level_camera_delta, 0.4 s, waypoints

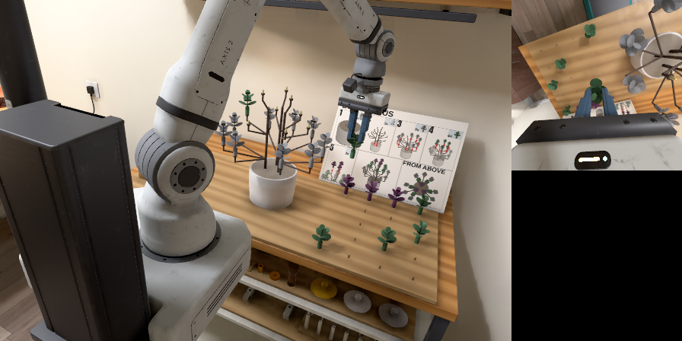R 280 327 822, 0 100 -1, -79 1 61, 19. Base. Camera 1466, 3 48 88, 100 -5 0

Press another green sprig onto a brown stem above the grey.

R367422515501545501481 B500500500
